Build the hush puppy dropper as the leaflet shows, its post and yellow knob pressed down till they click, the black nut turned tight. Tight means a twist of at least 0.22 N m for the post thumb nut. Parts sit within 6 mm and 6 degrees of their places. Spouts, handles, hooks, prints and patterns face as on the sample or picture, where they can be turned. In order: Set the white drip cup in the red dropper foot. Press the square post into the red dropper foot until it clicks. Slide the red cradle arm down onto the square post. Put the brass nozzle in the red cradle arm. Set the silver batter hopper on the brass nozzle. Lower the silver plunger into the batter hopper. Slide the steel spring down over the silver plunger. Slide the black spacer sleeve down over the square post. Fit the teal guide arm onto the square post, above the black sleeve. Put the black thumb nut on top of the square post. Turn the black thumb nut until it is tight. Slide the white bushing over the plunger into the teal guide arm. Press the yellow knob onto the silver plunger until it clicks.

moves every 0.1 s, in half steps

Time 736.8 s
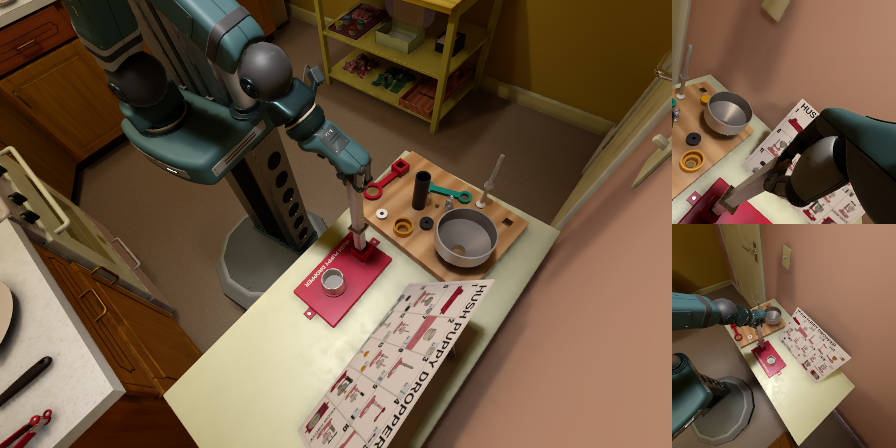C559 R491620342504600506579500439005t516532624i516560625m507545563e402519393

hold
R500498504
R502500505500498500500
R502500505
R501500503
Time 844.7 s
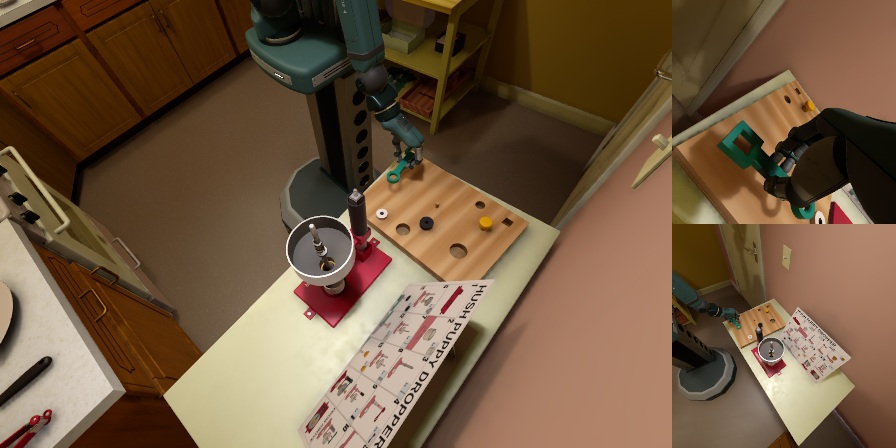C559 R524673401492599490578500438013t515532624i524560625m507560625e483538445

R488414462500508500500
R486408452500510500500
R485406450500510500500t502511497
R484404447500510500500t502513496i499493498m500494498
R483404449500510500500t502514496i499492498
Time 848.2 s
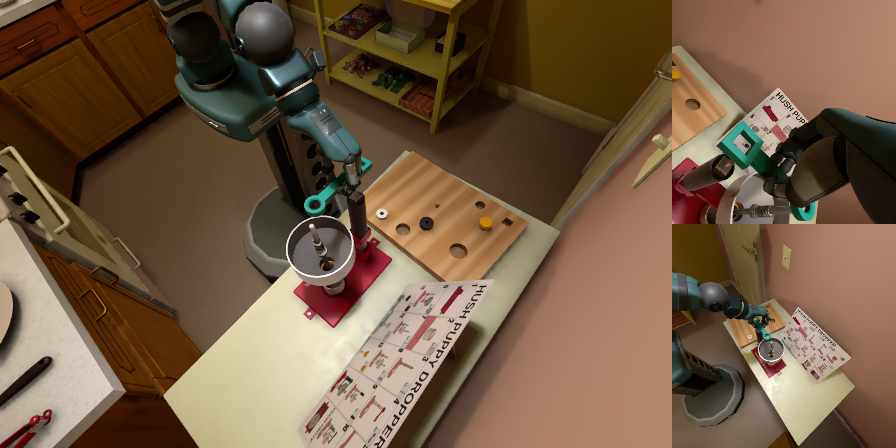C559 R486610337491599491573500431014t515531624i523559625m507560625e419519422

hold
hold
hold
hold
R493510486497500501500
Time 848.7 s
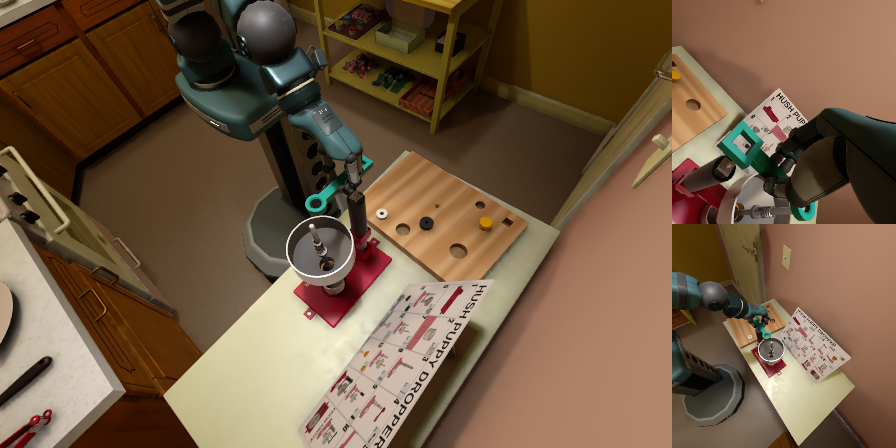C559 R486610337491599491573500432014t515531624i523559625m507560625e419519423

R484522471497502501500
R486532472497502501500
R492536483
R496538498
R499540506
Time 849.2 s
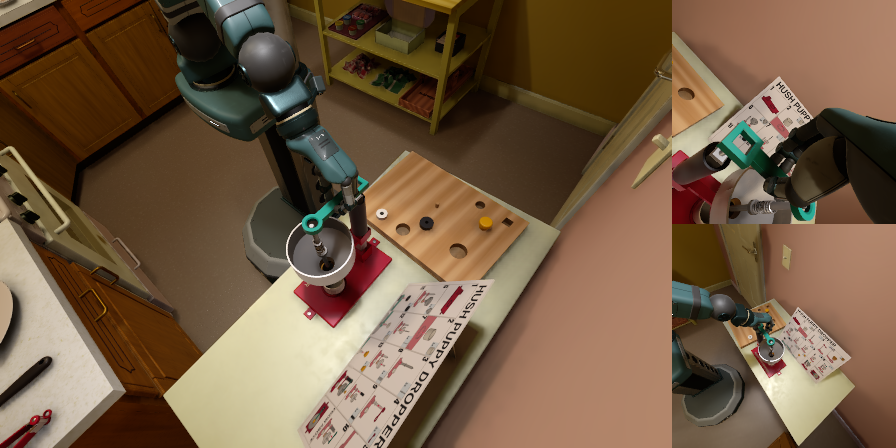C559 R484618332490599489572500431014t515531624i523559625m507560625e422522417

R499536506500498500500
R500530504
R500524504
R499518502
R500508500
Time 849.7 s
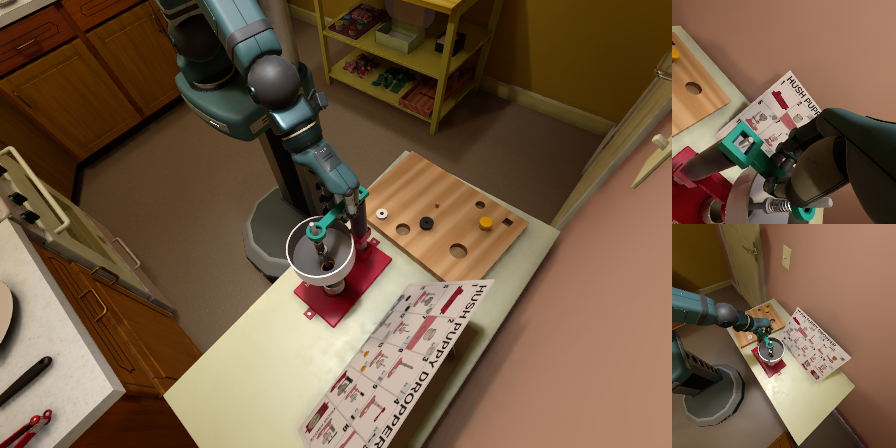C559 R484626333490599489573500431014t515531624i523559625m507560625e424523415

hold
hold
R500506500
R500510500
Rt503511497m499495498
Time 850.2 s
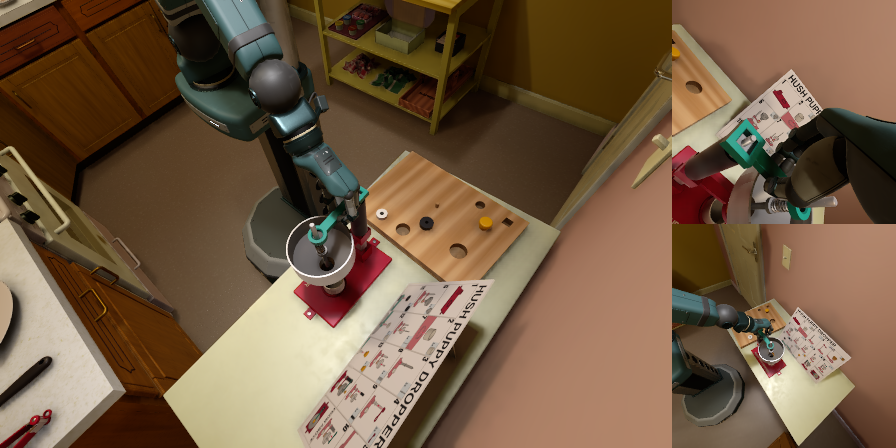C559 R484627333490599489573500431014t515531624i523559625m507560625e424524414

R499502502
hold
hold
R500500500t502508498i500496499m500497499
Rt500503500i500499500m500499500
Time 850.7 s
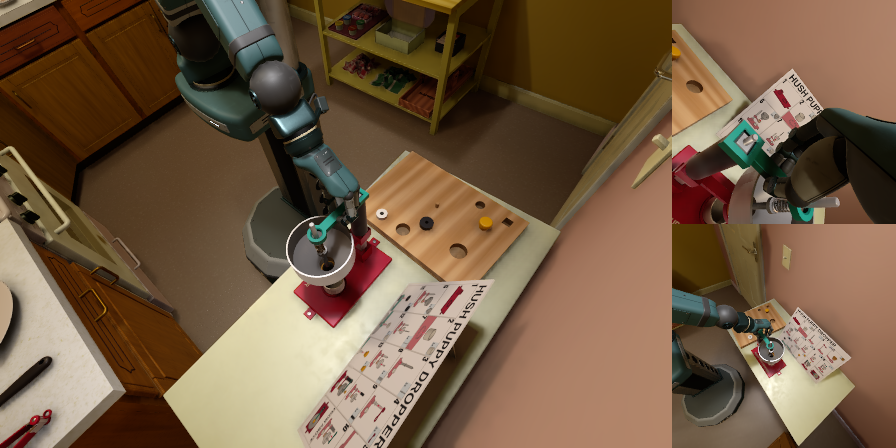C559 R484628333490599489573500431014t515531624i524559625m506560625e424524414

Rt500499500i500501500m500501500
Rt500497500i500503500m500503500
Rt500495500i500505500m500505500
Rt500490500i500511500m500510500
Rt500494500i500509500
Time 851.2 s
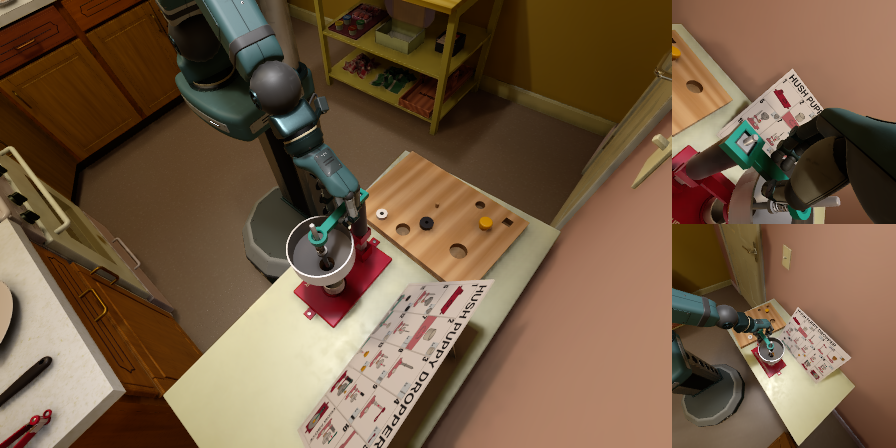C559 R484628333490599489573500431025t515525625i524565626m506566625e424524414

hold
hold
hold
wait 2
R500496500
R500480500
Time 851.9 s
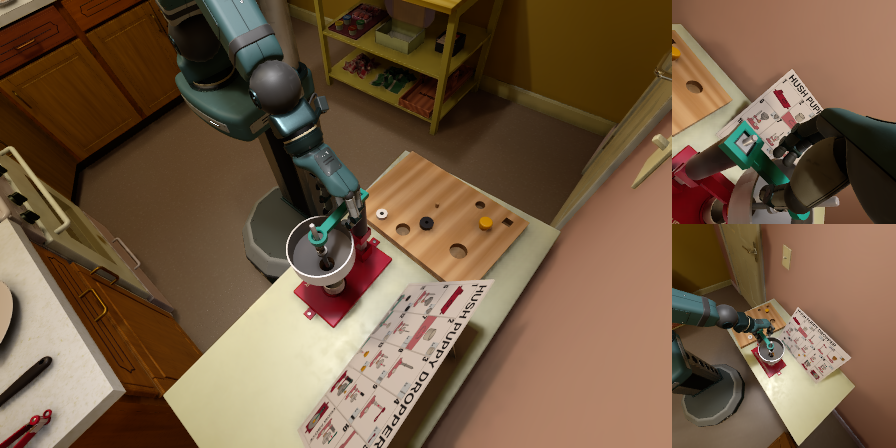C559 R484627333490599489573500431035t515522625i524571626m506571625e424524414

R500462500
R497458501
R498464499
R500480500
hold
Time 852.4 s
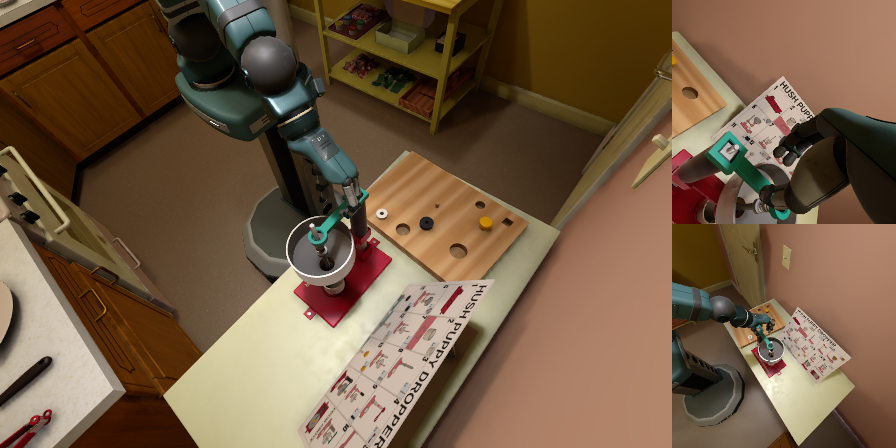C559 R484619333490599489573500431035t515522625i524571626m506571625e422521418

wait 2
Rt500499500i500502500m500499500
Rt500492501i499510502m499492496
Rt500480501i496522501m499476477
Rt500471499i494527499m499475462
Rt500474497i493524496m502484461
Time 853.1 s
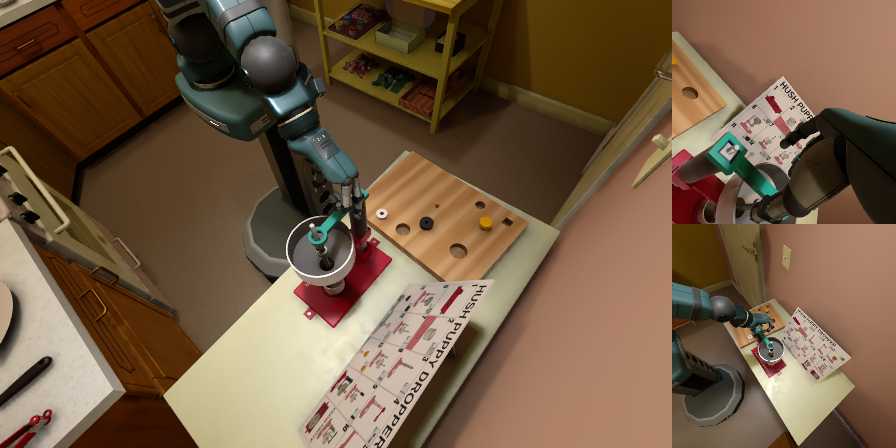C559 R484619333490599489573500431057t515499625i519596626m506546595e422521418

Rt500483497m502494475
Ri497506498m500499487
Rm500499493
hold
Rm500500498
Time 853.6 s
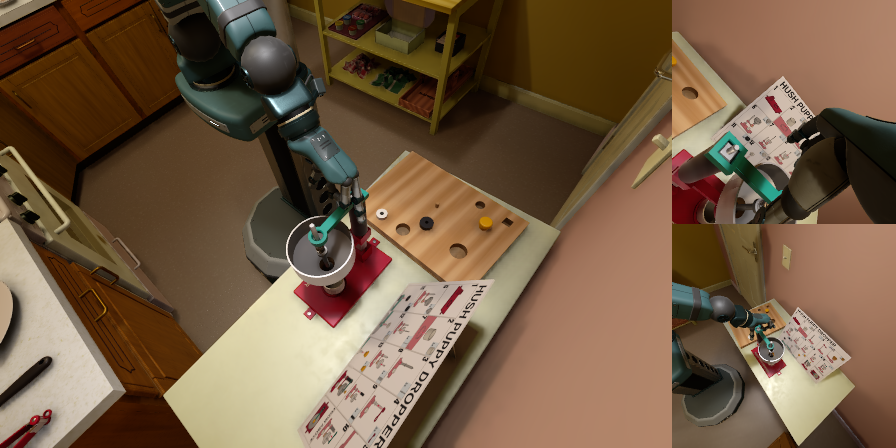C559 R484619333490599489573500431073t515487623i515606624m506543575e422521418

R506500507501502498500t500517502i500488502
R515504522501506492500
R527508538505510485500t500515501i500486501
R539510550507514479500t500510500i500489500
R552516555510516476500t500510500i500489500
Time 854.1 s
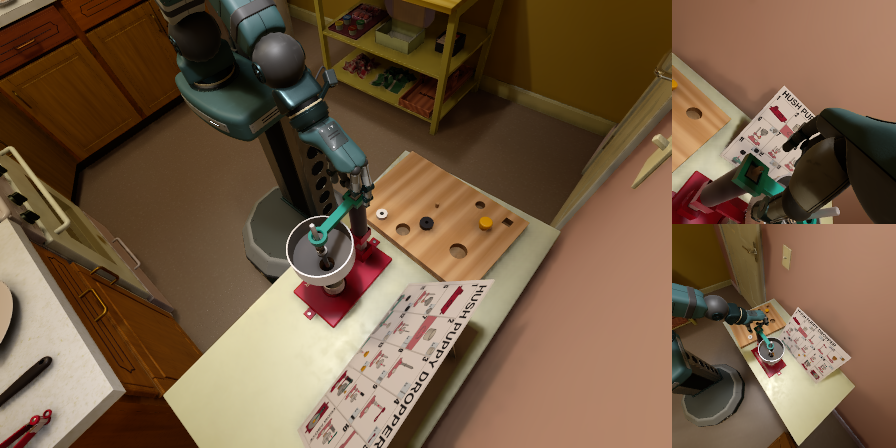C559 R491621342502600493566494425044t515507625i515588626m506544574e422521420

R564522554512518472500t500506500i500491500
R570530545513518471500t500504500i500496500
R570540535513518471500t500498500i500500499
R562550527513518471500t500504500i500496500m500500499
R551558524513518471500t500502500i500498500m501500500
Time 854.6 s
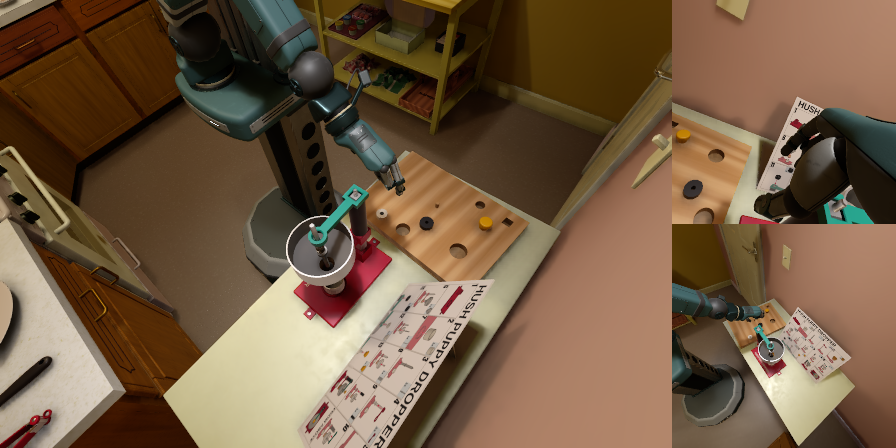C559 R510632352528596502549487414035t515513625i515580625m506544574e430524418

R540564524513520471500t500504499i500494500m500500499
R531566524513520471500t500500499i500501500m500500501
R522568520513520471500i500501500
R513570516513520471500t500499500
R510570513514520473500
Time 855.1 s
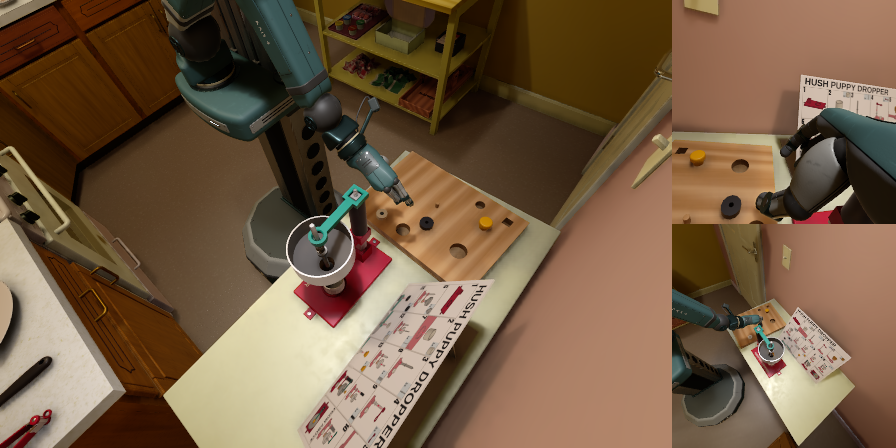C559 R517650357554584506529488405033t515514624i515580625m506544575e443534410

R506570511514518473500
R504570511514518473500
R503570508515518471500
R501566503513516475500
R499560497511514479500
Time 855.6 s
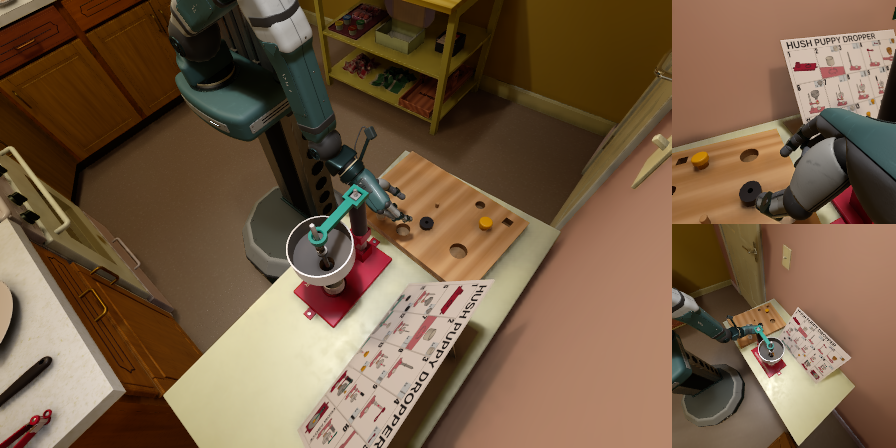C559 R519666359572569506512495401033t515514624i515580625m506544575e455550401

R501550494509512484500
R502540490507508490500
R502524490503506493500
R500510496
R499502497500500500500
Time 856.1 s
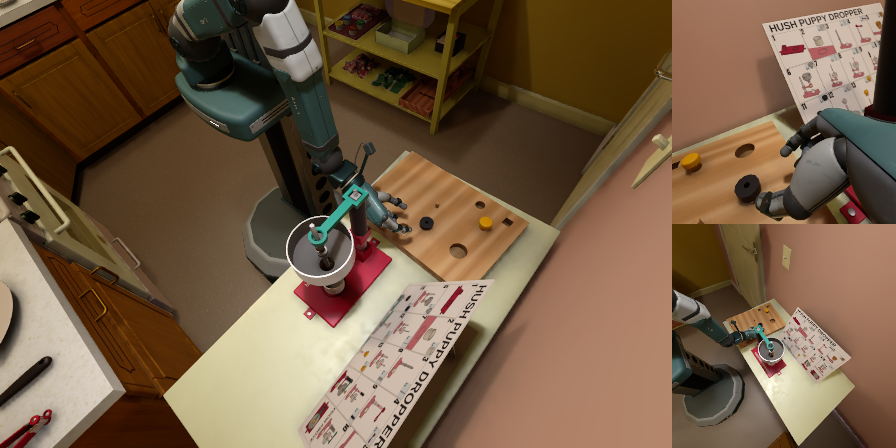C559 R520675357579561504505500400033t515514624i515580625m506544575e459560397

hold
R500498500
R506504501
R519514502500498500500
R532526503500496500500
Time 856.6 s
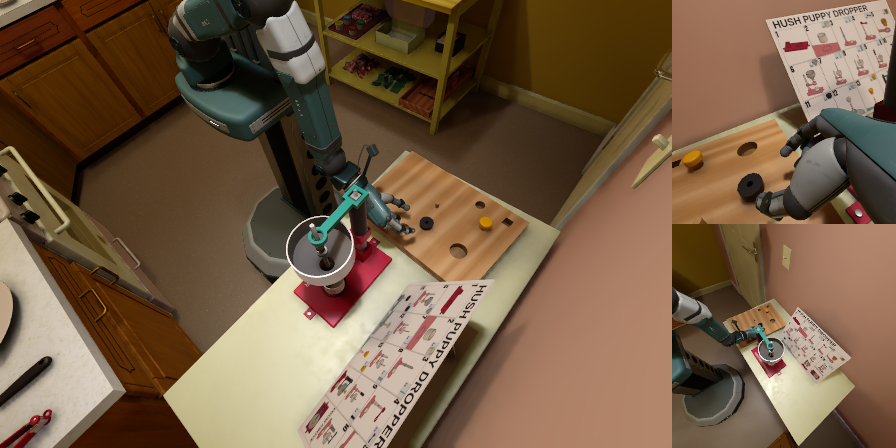C559 R523677357579561505507500400033t515514624i515580625m506544575e460561397

R541532505500494500500
R541532507500494500500
R533526504500496500500
R525520502500496500500
R521516502
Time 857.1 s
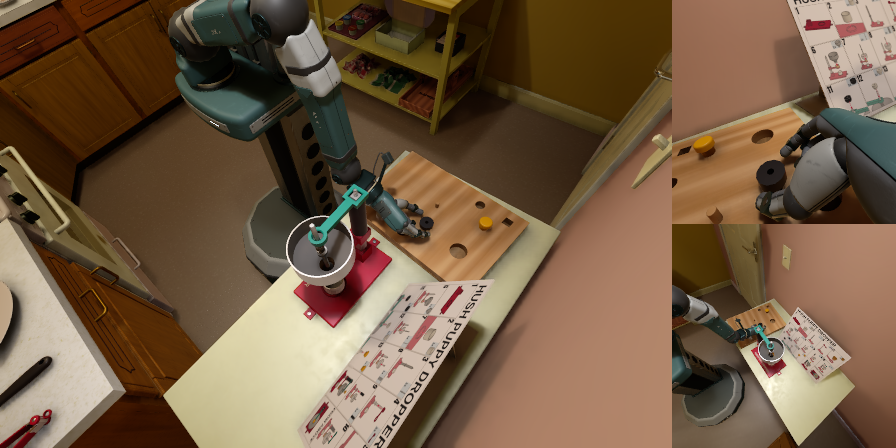C559 R532685358578562509511500401033t515514624i515580625m506544575e465570397

R513510501500498500500
R504504502
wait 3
Rt500505500i500495500
hold
Rt500505500i500495500
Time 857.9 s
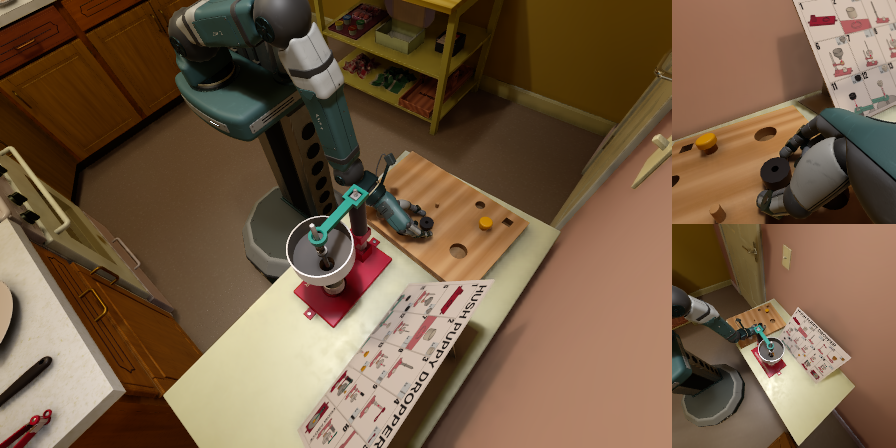C559 R533686358578562509512500401028t515517624i515576625m506544575e466572397

Rt500504500i500495500
Rt500504500i500495500
Ri500495500
Rt500504500i500495500
Rt500504500i500495500
